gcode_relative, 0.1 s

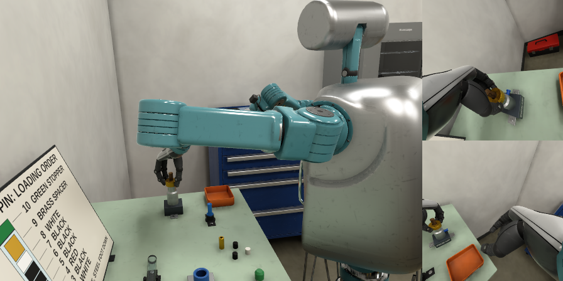R 473 -11 195, 11 53 -84, 98 -21 0, 20, tips 15 22 124, 15 71 125, 6 43 74. L 539 212 107, -1 0 -100, -100 -5 1, 30, tips 15 -24 124, 22 -70 125, 4 -69 125. Base. Camera -155 836 493, 62 -74 -27, -77 -63 -4

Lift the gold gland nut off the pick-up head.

T1 G91 G1 X0.0 Y0.0 Z0.0 A0.0 B0.0 C0.0 S20.7
T2 G91 G1 X1.1 Y0.3 Z0.0 A-0.1 B-0.4 C11.9 S15.1
